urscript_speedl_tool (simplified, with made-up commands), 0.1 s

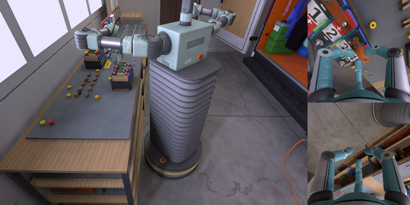R 314 498 1477, 0 100 0, -94 0 -33, 34, tips 0 -25 146, 22 12 147, -22 12 147. L -270 567 1155, 0 100 0, -100 0 2, 24, tips 0 23 133, 15 -11 131, -16 -11 131. Base. Camera 729, 1 64 77, 100 -1 0

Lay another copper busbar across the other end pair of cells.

right: speedl(in_tool([0.000, 0.000, 0.000, 0.00, 0.00, 0.00]), a=5)
right: rq_move(193)
right: set_thumb([0.000, 0.000, 0.000])
right: set_index([0.000, 0.000, 0.000])
right: set_middle([0.000, 0.000, 0.000])
left: speedl(in_tool([0.000, 0.000, 0.000, 0.00, 0.00, 0.00]), a=5)
left: rq_move(238)
left: set_thumb([0.000, 0.000, 0.000])
left: set_index([0.000, 0.000, 0.000])
left: set_middle([0.000, 0.000, 0.000])
set_base([0.000, 0.000, 0.00])
